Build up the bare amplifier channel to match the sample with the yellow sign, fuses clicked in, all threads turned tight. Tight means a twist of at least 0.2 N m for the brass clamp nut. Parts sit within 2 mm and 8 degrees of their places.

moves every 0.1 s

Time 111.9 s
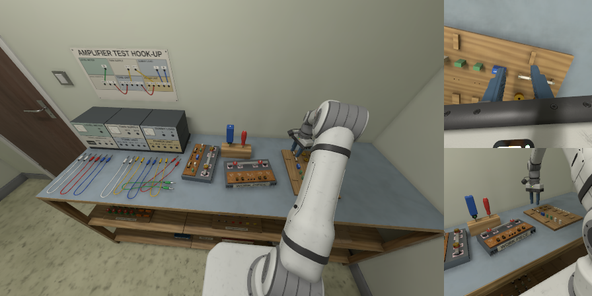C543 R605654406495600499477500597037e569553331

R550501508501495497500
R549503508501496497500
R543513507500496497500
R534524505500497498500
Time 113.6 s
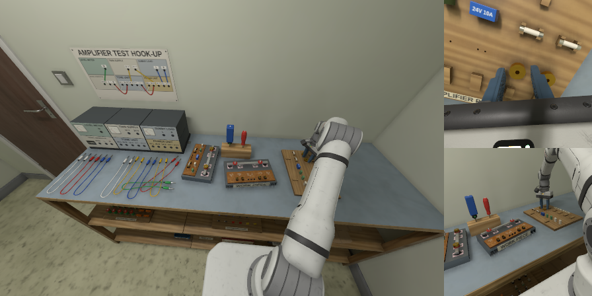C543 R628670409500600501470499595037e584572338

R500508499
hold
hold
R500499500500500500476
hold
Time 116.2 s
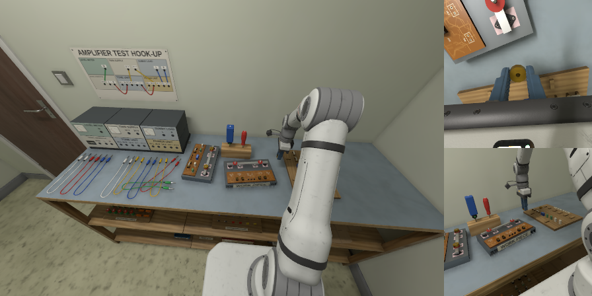C543 R577654398500600501522499597024e555541325

R448500489500516501500
R448499491500515501500
R447499492500515500500
R447499494500516500500
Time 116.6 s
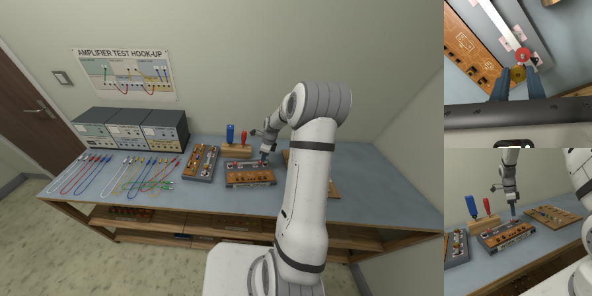C543 R554654394500600501545499589024e544536322

R447500497500516501500
R447500500500516501500
R447500503500515501500
R448500505500515500500
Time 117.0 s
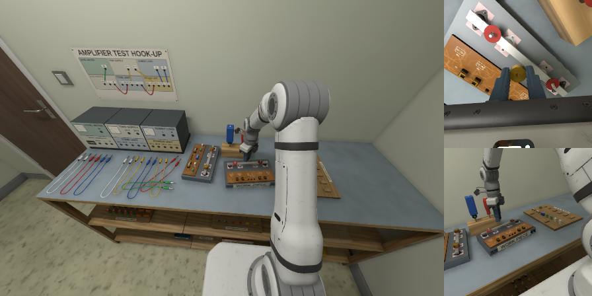C543 R527654394500600501567499574024e533536322

R451500505500515500500
R466504503500510501500
R482509501500505501500
R494509501
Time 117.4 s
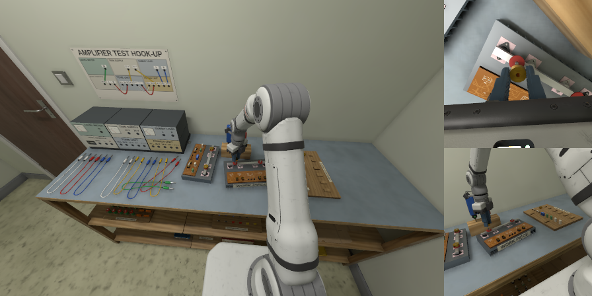C543 R514656395500600501576500565024e526538324

R499505501
R500501500
hold
hold
R500501499
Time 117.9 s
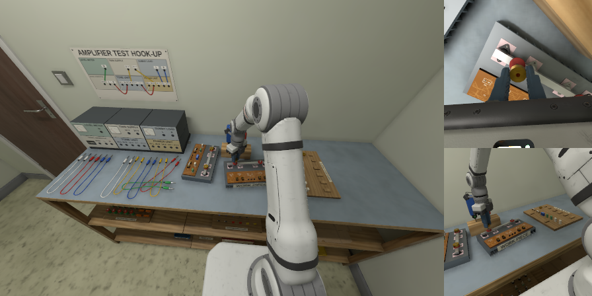C543 R514657396500600501576500565024e526539325

R499502499
R499504500
R500505500
R500506500
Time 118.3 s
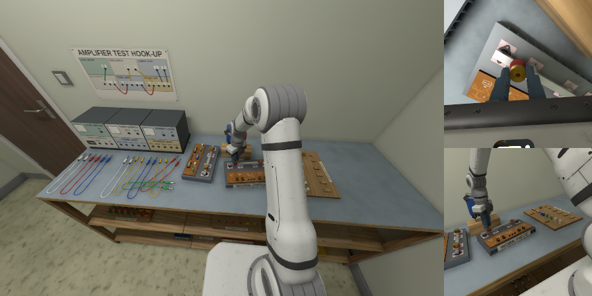C543 R514658396500600501576500565024e525539326

R500506499
R500506499
R500505500
R500503500
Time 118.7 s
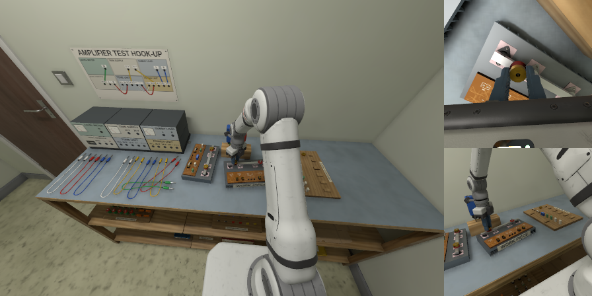C543 R514661395500600501576500565024e525540327

hold
hold
R500501500500523500500
R500501500500547500500
